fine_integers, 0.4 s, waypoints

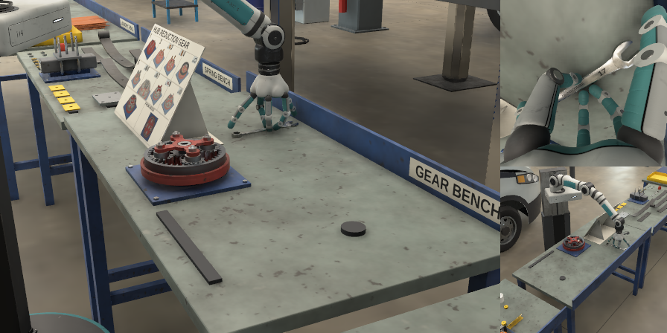R 638 398 17, 0 1 -100, 65 -76 0, 19, tips 0 -18 146, 105 -34 136, 10 14 146, -10 14 146, -106 -35 134. Base. Camera 903 -1338 584, -17 91 -37, 98 18 -2
63794,39785,1671,-29433,-10862,-79,1947,0,-1804,14572,10501,-3425,13552,1017,1422,14558,-1029,1438,14562,-10594,-3451,13448,0,0,0

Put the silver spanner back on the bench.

63794,39785,1871,-29431,-10862,-98,2840,0,-2280,14701,11278,-3699,12912,1305,1801,14678,-1330,1814,14684,-11174,-3592,12966,-2,-10,-5
